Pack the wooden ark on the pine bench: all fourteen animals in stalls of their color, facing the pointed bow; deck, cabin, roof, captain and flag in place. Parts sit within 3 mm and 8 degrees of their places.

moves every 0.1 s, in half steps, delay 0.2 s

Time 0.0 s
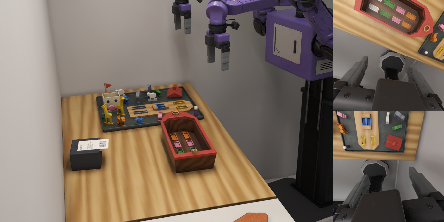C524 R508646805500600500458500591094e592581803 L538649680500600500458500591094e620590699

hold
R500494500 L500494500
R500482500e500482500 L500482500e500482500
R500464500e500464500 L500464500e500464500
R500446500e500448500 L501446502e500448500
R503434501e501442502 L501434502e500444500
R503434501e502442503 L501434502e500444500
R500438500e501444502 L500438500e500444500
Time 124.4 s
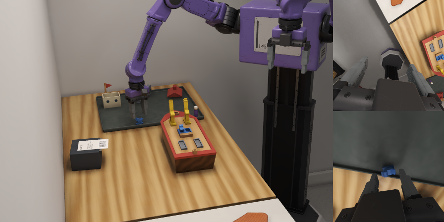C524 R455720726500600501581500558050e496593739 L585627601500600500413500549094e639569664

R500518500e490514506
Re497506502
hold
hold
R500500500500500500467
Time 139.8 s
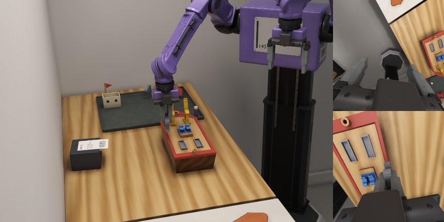C524 R492693648500600501401500484015e535593703 L585627601500600500413500549094e639569664

R530524472
hold
hold
hold
hold
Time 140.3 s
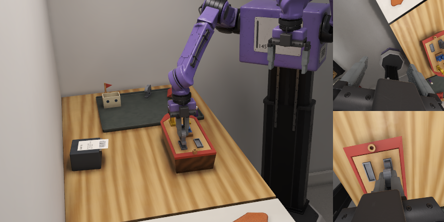C524 R502699638500600500402500481015e537599699 L585627601500600500413500549094e639569664

R497508499
R497516499500502500500
R497520499
R497520499
R498516501
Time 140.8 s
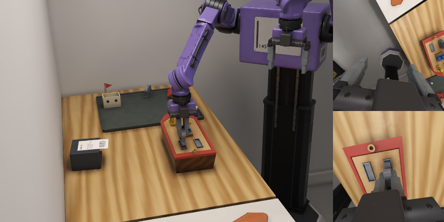C524 R502700638500600500402500482015e537600699 L585627601500600500413500549094e639569664

R500514500
R501512502
hold
hold
R500500500
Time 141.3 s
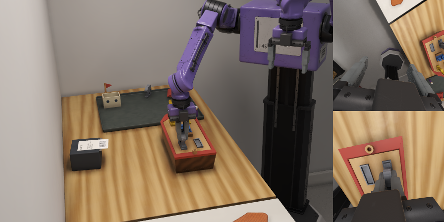C524 R502703638500600500402500482015e536602699 L585627601500600500413500549094e639569664

hold
hold
R500500500500500500512
hold
hold
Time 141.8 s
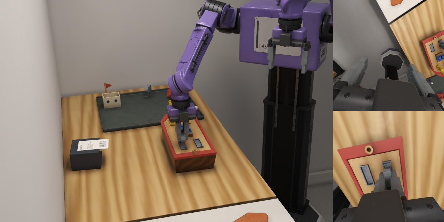C524 R502704638500600500402500482017e536602699 L585627601500600500413500549094e639569664

hold
R500484500
R500454500
R491428515500512500500
R473414547502532499500
R454426582502554499503e509422537
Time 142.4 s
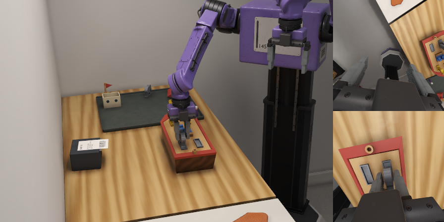C524 R502700638500600500402500482027e537598700 L585627600500600500413500549094e639569664

R438452610502572499500
R432480626500582500500
R428500635500588500500
R431512636500588500500
R434516638502588499500
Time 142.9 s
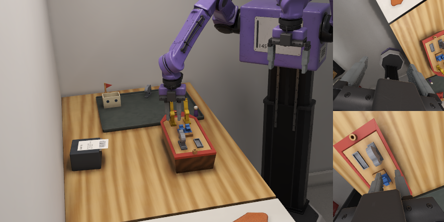C524 R491689656500600500403500524030e537584707 L585627601500600500413500549094e639569664

R437516639502588499500e478482525
R438516641502588499500
R441516641503588501500
R445516641503588501500
R449516643503588501500
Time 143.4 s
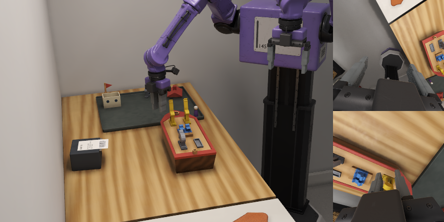C524 R477692684500600500436501577030e531580713 L585627601500600500413500549094e639569664

R452516644500588500500
R456516646500588500500e457498529
R460516646501588502500
R464516648501588502500
R468516648501588502500
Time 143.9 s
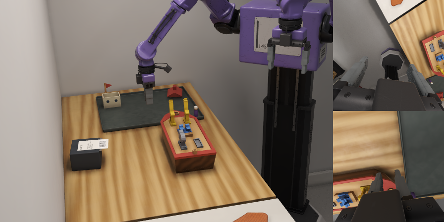C524 R468695710501600500487500599030e524579719 L585627601500600500413500549094e639569664

R472516650500588500500
R477516650502588499500
R479516651502588499500
R487516651503588501500e448518548
R491516651501588502500e449520550
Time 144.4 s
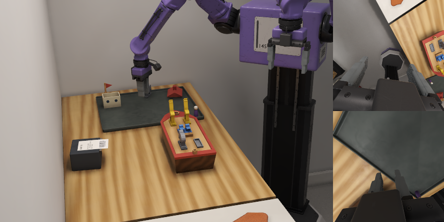C524 R460699744501600500554500584030e511580729 L585627601500600500413500549094e639569664

R497516652501588502500
R499516653501588502500
R502516653501588502500
R507518653500588500500
R510524651500586500500
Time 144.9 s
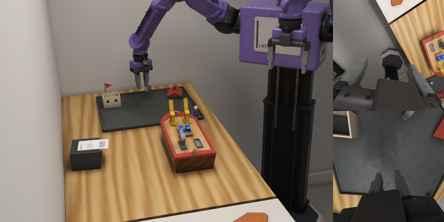C524 R458702771500600500591500542030e502583738 L585627601500600500413500549094e639569664

R515534643502582499500e454548575
R516546626503574501500e458554570
R512544596503556501500e468548555
R507530554501532502500
R503512524
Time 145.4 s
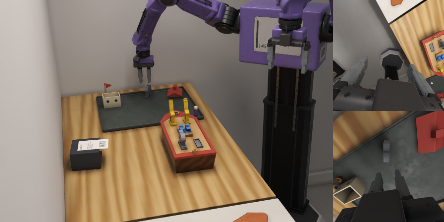C524 R460708804501600500598499479030e491594756 L585627601500600500413500549094e639569664

hold
hold
hold
R501526497500500500500
R501550497
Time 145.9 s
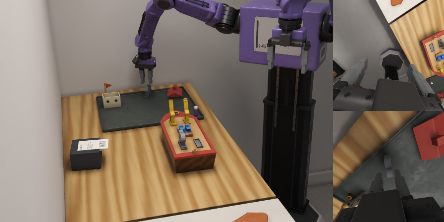C524 R461711808500600500595500470030e490595759 L585627601500600500413500549094e639569664

R502560499500502500500
R500550500
R501532502
R500518500
hold
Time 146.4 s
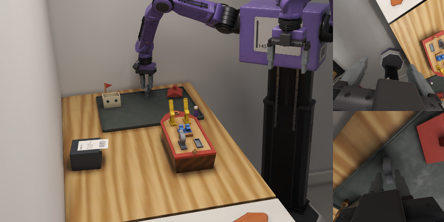C524 R461719808500600500595500469030e488600762 L585627601500600500413500549094e639569664

hold
hold
R500500500500500500470
hold
hold
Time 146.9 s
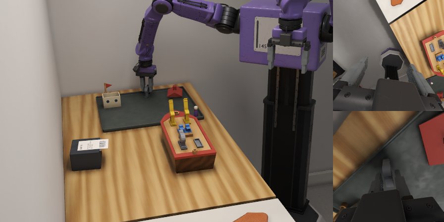C524 R461721808500600500595500469030e488601763 L585627601500600500413500549094e639569664

hold
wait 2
R501470497
R498440489
R492412453500496500500
R486406412500492500500
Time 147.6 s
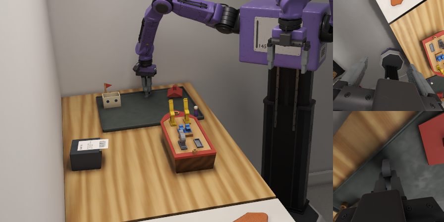C524 R461718808500600500595500469015e488598761 L585627601500600500413500549094e639569664

R484410374500490500500e553440391
R483420353500488500500
R489430343501488497500
R494438340499488498500
R502442337499488498500
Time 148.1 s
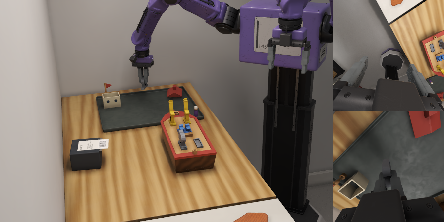C524 R458700785499600500597501475015e499586741 L585627600500600500413500549094e639569664

R508446336499486498500e585470408
R514446335499486498500e591476414
R518448334499486498500e593482422
R526450334499488498500e598484433
R531450336499488498500e598486442
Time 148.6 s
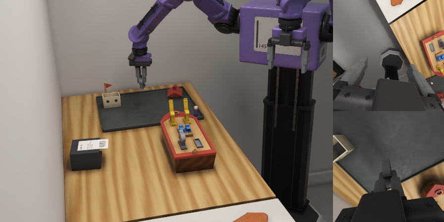C524 R459689752500600501599500484015e517580723 L585627601500600500413500549094e639569664

R539450338499486498500e599488451
R545448339499486498500e597490460
R553450341499486498500e586480480
R556448342499488498500e570466507
R562450345499488498500e551454530
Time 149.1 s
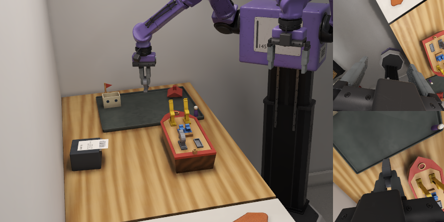C524 R466679722500600501600500492015e534578714 L585627601500600500413500549094e639569664

R566452347497486499500e536454539
R573464348497486499500e517462536
R578480347497486499500e506476525
R585502347500486500500e499496503
R589518350500486500500e500514484
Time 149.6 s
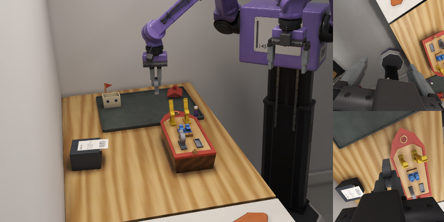C524 R481670689500600501600500502015e545570718 L585627601500600500413500549094e639569664

R594530354499486498500e505528469
R597536359497488499500e505536462
R602542363497488499500e506544456
R601550370497488499500e504550453
R596568385497488499500e507562446
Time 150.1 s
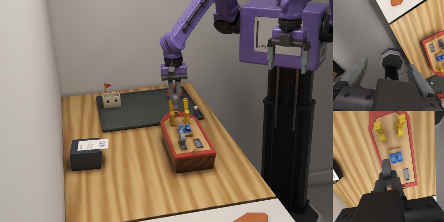C524 R498675662500600501599500511015e546573714 L585627600500600500413500549094e639569664

R586588403497490499500e500570446
R563608434497492499500e490574452
R537612461e482570459
R514584484
R502546496
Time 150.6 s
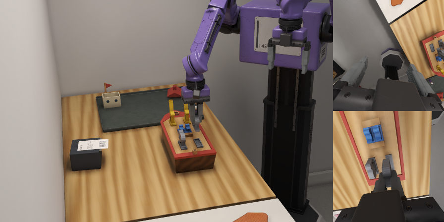C524 R516693641500600501598500518015e546589702 L585627600500600500413500549094e639569664

hold
hold
hold
R500500500
R500504500
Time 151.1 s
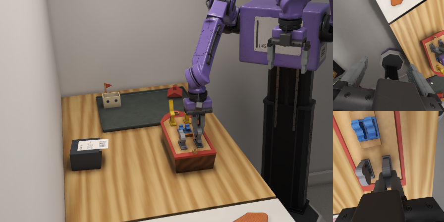C524 R517699641500600500598500519015e544592701 L585627601500600500413500549094e639569664

R498512501
R499518503503498501500
R499518503
R500518500
R500516500500500500500
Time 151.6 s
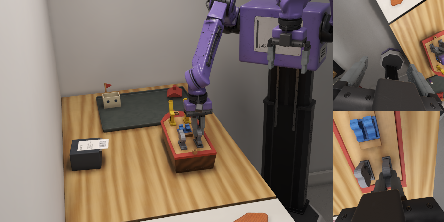C524 R517701641500600501598500519015e544594700 L585627601500600500413500549094e639569664

R500514500
hold
hold
hold
hold
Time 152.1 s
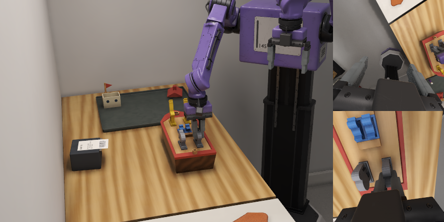C524 R516703641500600501598500519015e544595699 L585627601500600500413500549094e639569664

R501502502500500500512
hold
hold
hold
R500494500
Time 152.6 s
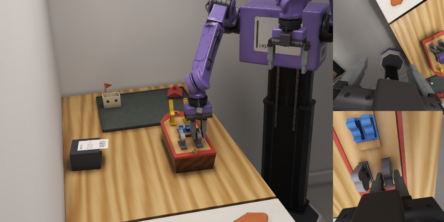C524 R517704641500600500598500519027e544595699 L585627601500600500413500549094e639569664

R500468500
R496436505500498500500
R478408530500490500500
R457398564500480500540
R434406599502470499540
R418424623502462499529
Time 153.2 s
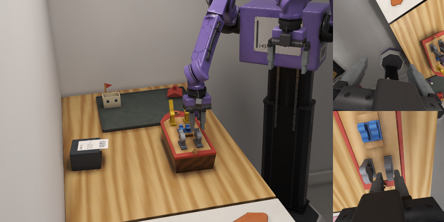C524 R514692645500600500597500523041e544586704 L585627600500600500413500549094e639569664

R410440637502458499500
R406452642502456499500
R405464644502454499500
R405474647502454499500e432458600
R403486648502454499500e429470602
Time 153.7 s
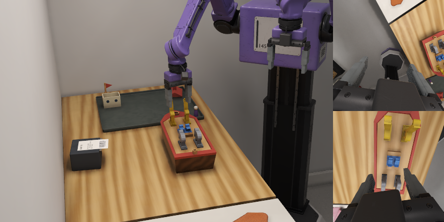C524 R496678671500600500587500550070e535570722 L585627601500600500413500549094e639569664

R401496649502454499500e429480602
R401508649502452499500e431492598
R401516649503452501500e431502598
R401524649503452501500
R403528648501454502500
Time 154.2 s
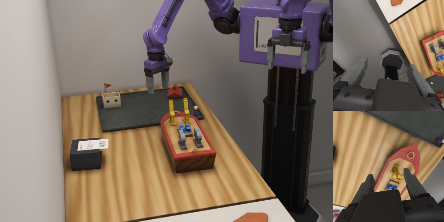C524 R475677700500600500566500575070e520565743 L585627601500600500413500549094e639569664

R401532649501454502500
R401532649501454502500
R401534649503454501500e449540585
R401534649502454499500e456540562
R401534649502454499500e459542537
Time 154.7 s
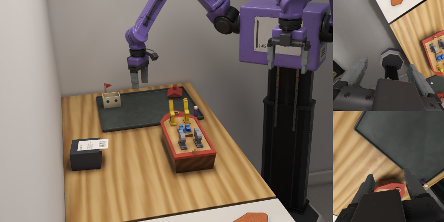C524 R457682727500600500541500591070e509569759 L585627601500600500413500549094e639569664

R401532649501454502500e461544521
R401530649501454502500e459550518
R401530649501454502500e455560523
R401534649501454502500e452574536
R404540645501456502500e452590555
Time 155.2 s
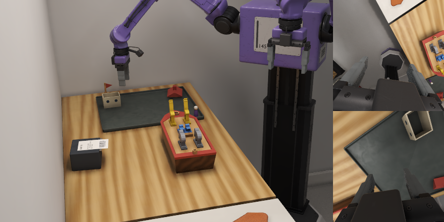C524 R435690759501600499506500600070e498581770 L585627601500600500413500549094e639569664

R416552631501460502500
R430558608501468502500
R457546571502478503500
R476526538
hold
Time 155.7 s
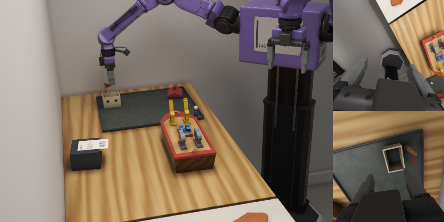C524 R419699783501600499480501598070e490600780 L585627601500600500413500549094e639569664

hold
hold
hold
R500536500
R502568499
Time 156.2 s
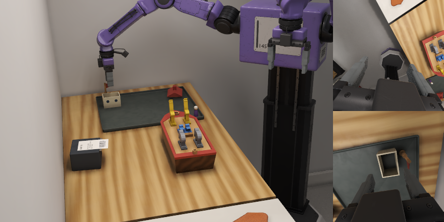C524 R418700785500600500478500598070e489601781 L585627601500600500413500549094e639569664

R502580499
R500568500500502500500
R498550501
R500540500
R500532500
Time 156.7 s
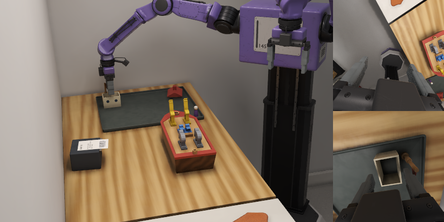C524 R418713785500600500479500598070e487610782 L585627601500600500413500549094e639569664

R500526500
R500520500
R500514500
hold
hold
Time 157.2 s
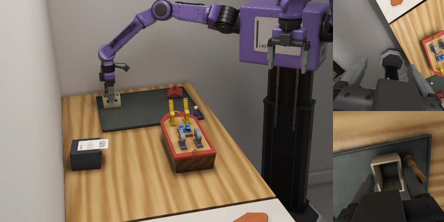C524 R418718784500600500479500598070e486615782 L585627601500600500413500549094e639569664

hold
R500500500500500500470
hold
hold
hold
hold
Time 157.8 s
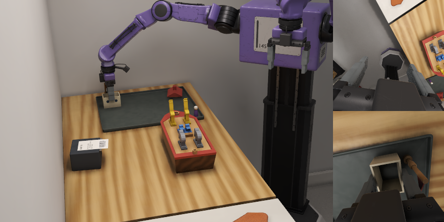C524 R418719785500600500479500598059e486615782 L585627601500600500413500549094e639569664

hold
R502468499
R502434499
R501386497
R505356497500498500500
R516344481502492499500e534384472
R533354459501484497500e543380451
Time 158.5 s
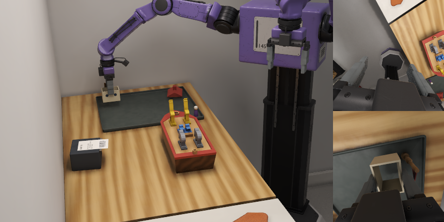C524 R418705784499600500479500598059e488604781 L585627601500600500413500549094e639569664

R558386422501472497500e550382432
R579418391501460497500e558390418
R594444370501452497500e562402425
R601458361501448497500e565416434
R603466358499448498500
